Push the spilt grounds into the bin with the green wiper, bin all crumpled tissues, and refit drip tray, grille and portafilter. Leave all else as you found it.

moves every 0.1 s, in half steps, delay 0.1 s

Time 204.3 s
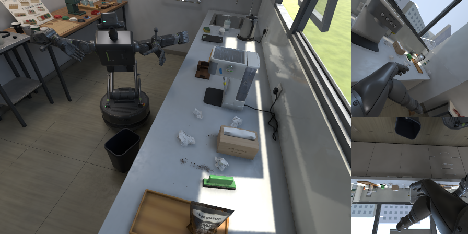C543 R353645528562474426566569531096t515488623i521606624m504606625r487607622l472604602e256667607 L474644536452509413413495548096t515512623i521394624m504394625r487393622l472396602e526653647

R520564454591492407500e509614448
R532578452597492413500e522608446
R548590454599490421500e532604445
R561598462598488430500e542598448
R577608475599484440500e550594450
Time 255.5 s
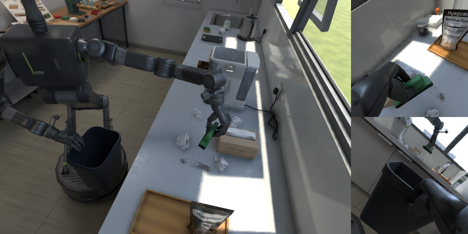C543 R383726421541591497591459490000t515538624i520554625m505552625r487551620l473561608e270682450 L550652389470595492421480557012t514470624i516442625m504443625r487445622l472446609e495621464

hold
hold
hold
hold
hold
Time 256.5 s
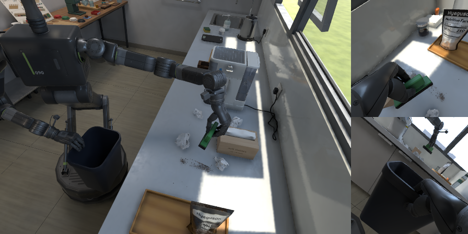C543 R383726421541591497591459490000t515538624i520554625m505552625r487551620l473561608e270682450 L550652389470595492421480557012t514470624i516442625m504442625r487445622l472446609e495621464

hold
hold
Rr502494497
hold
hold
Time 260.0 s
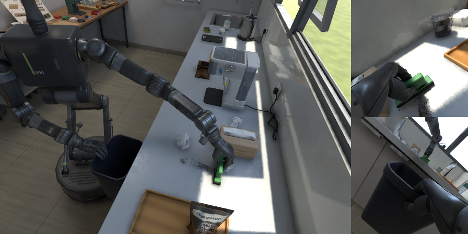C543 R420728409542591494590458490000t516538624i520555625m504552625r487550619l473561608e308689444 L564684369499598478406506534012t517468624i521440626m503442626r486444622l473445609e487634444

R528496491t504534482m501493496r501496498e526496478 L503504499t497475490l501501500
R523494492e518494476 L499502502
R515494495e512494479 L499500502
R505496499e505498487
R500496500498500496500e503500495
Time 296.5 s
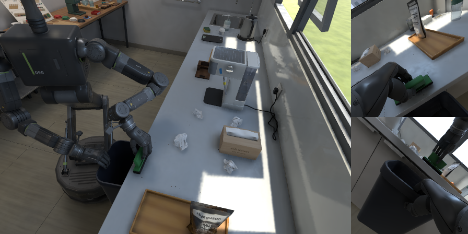C543 R424727396541591496591459496000t516538624i522554625m504553625r488553620l473561608e312684427 L473685380501597478406508532013t515471625i521444625m504443625r488445621l473446608e486648467

L470502508
L470502508
L470502508
L475500507
L481498505
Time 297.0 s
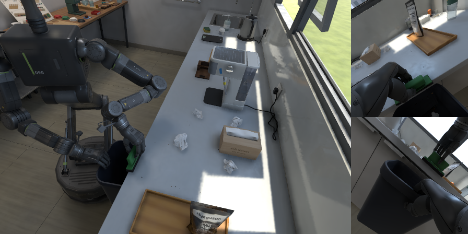C543 R424727396541591496591459496000t516538624i522554625m504552625r488553620l473561608e312684427 L465686381500598478406508533013t515471625i521444625m504443625r488445621l473446608e483652466

L489498503
hold
hold
hold
hold
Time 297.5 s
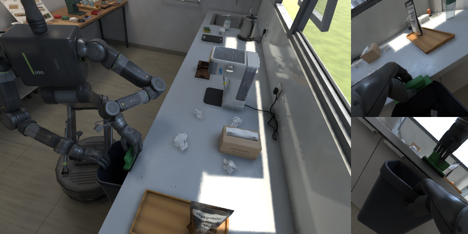C543 R425727396541591496591459496000t516538624i522554625m504553625r488553620l473561608e312684427 L463686382500598478406508533013t515471625i521444625m504443625r488445621l473446608e483652466

hold
hold
hold
hold
Lt500472490m501502499r500507496
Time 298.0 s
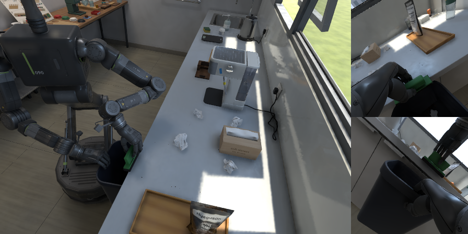C543 R425727396541591496591459496000t516538624i522554625m504552625r488553620l473561608e312684427 L464686382500598478406507533013t515471625i521444625m504443625r488445621l473446608e483652466

hold
R499494502 L498490499
R500494504 L503482499
R499494509 L509474501
R500494512500502496500 L517466503
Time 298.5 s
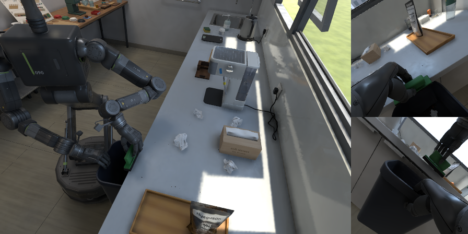C543 R425727397541591496591459496000t516538624i522554625m504552625r488553620l473561608e312684427 L464684382500598478406508532013t515471625i521444625m505443625r488446620l473446608e484651465

R503494515 L534470513501496503500
R503494518500502496500 L553482524501494505500
R502496520500502496500 L565488531501492505500
R502494520500504496500e501506514 L568490534501490505500e534416554
R502494520 L564494532501492503500
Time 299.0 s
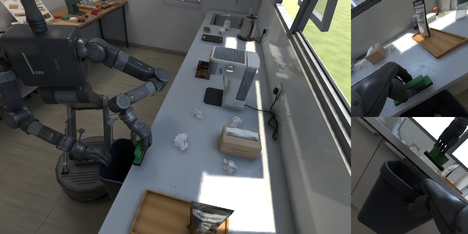C543 R426727401542591496590458494000t516538624i522554625m504553625r488553620l473561608e312685432 L478679387498598479404504528013t515471625i521444625m505443625r488446620l473446608e491636476

R501494519t501532484m501490494 L558500531501494503500e527384537
R502496517500502496500 L543508525e516414528
R503494515 L533512519e499482530
R501496514499502497500 L528518519t501471490m500502500r501506497e491526536
R501494514499502497500 L524518514
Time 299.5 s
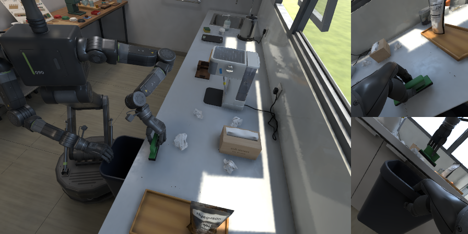C543 R427727406543590496590457492000t516538624i522554625m504552625r488553620l473561608e313687437 L491681394496598479403501525013t515471625i521444625m505443625r488446620l473446608e494622485

R501496514500502496500 L516518509
R500494507 L505512503
R500496504 L499508502
hold
hold
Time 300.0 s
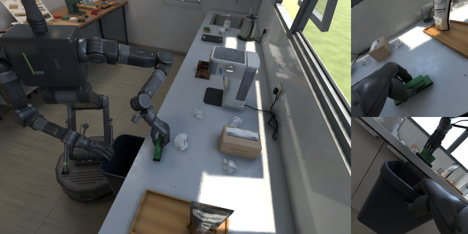C543 R427727408543590495590457490000t516538624i522554625m504552625r488553620l473561608e313688439 L494685396496598479403502524013t515471625i521444625m505443625r488445621l473446608e493625488

hold
hold
hold
L498500496
hold
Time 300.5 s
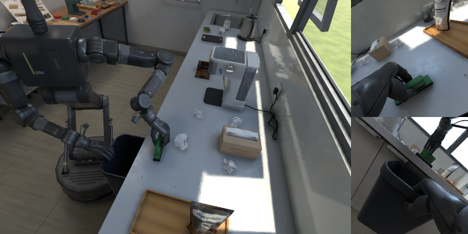C543 R427727408543590495590457490000t516538624i522554625m504552625r488553620l473561608e313688439 L494685396496598479403502524013t515471625i521444625m505443625r488445621l473446608e493625488

hold
hold
hold
hold
hold
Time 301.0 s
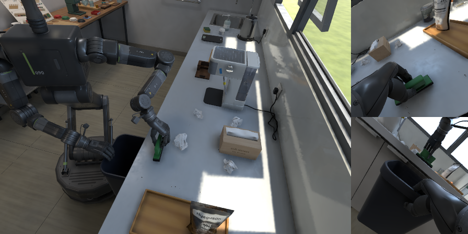C543 R427727408543590495590457490000t516538624i522554625m504552625r488553620l473561608e313688439 L494685396496598479403502524013t515471625i521444625m505443625r488445621l473446608e493625487

L498500499
hold
L496500500
L488500500
L477500503
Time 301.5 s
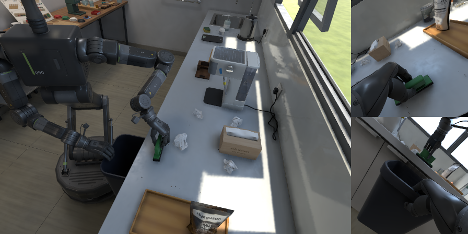C543 R427727408543590495590457490000t516538624i522554625m504552625r488553620l473561608e313688439 L494685396496598479403502524013t515471625i521443625m505443625r488445621l473446608e493625487

L466500506
Rt500532484i498486494 L460500509
L456500509
L456500509
L458500508
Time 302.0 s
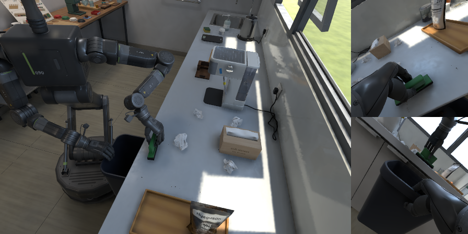C543 R427727408543590495590457490000t516538624i523554625m504552625r488553620l473561608e313688439 L485685398497598479403502524013t515471625i521443625m505443625r488445621l473446608e493625486

L463500509
L466500506
L469500505
L472500505
L471500506
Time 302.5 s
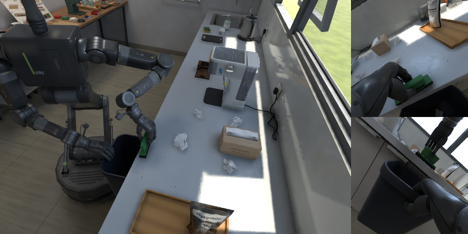C543 R427727408543590495590457490000t516538624i523554625m504552625r488553620l473561608e313688439 L476685401497598479403502524013t515471625i521443625m505443625r488445621l473446608e492630484

L472502505
L476502502
L481498501
L486498501
L490498501
